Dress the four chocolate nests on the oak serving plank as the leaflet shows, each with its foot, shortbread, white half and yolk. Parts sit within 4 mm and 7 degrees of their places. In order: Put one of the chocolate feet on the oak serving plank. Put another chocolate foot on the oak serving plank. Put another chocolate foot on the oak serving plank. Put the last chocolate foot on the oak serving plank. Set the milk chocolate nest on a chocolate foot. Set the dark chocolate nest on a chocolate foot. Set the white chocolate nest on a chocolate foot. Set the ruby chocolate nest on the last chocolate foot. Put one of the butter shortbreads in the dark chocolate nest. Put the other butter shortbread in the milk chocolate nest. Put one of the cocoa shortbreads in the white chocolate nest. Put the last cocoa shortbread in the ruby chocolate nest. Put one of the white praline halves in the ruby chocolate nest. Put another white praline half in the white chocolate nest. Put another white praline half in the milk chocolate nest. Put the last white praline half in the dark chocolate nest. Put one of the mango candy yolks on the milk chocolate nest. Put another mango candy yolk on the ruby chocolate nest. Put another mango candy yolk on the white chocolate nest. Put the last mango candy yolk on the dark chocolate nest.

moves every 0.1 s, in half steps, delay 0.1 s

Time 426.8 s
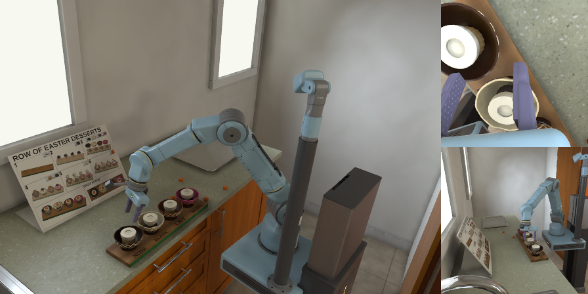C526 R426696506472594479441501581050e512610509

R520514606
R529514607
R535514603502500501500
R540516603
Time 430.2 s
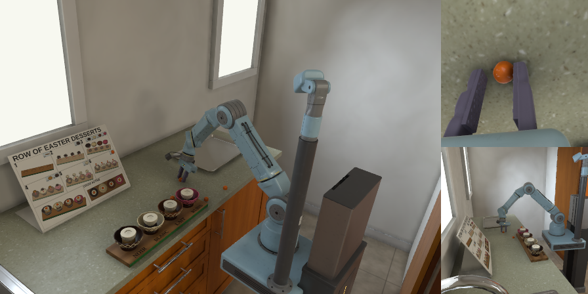C526 R462721607471594480442500581030e515621568

R500500500500500500490
hold
hold
hold
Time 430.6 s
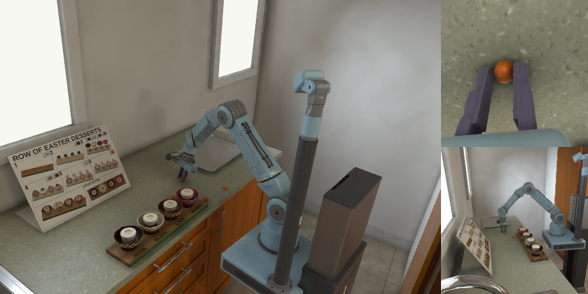C526 R462721607471594480442500581020e515621568

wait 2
R500494500
R498486499
R499470497
R499454493
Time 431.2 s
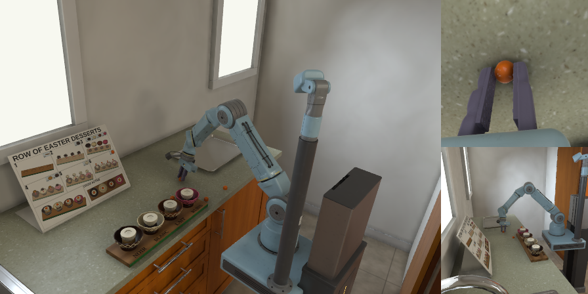C526 R462720607471594480442500581020e515620568

R499436477
R497426455
R497432430
R497444412
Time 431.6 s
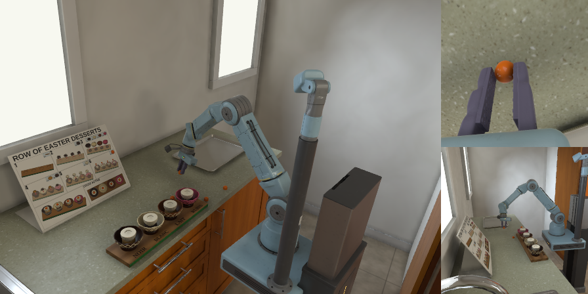C526 R462707602471594480442500581020e519613561

R497460401
R497470392
R495482391
R495488388
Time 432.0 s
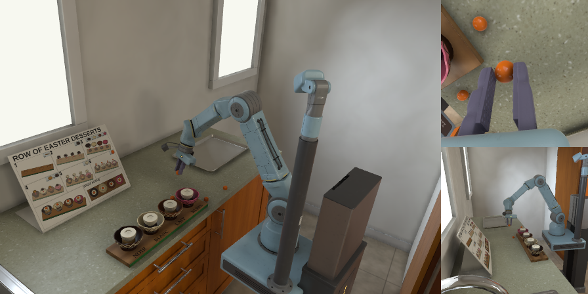C526 R461697581471594480442500582020e526604546

R496494389501498498500
R496496389
R495496391
R496496393
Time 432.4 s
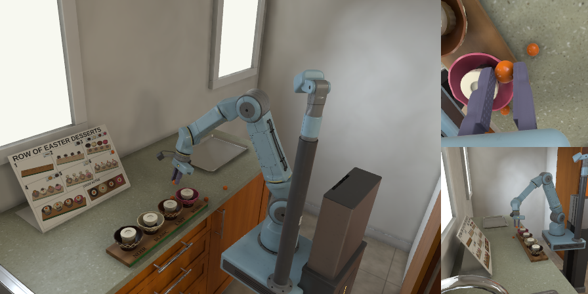C526 R460696557472594480441500581020e531599535

R498496408
R499498422
R497498446
R499500468
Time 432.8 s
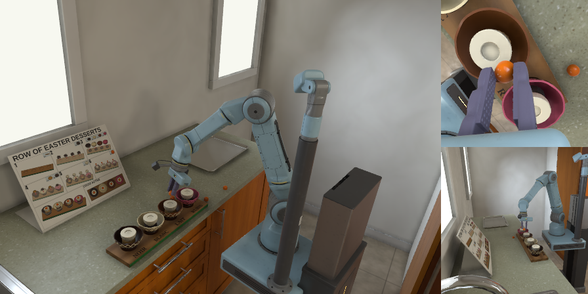C526 R459695536472594480442500581020e535597527

R499500486
hold
hold
hold
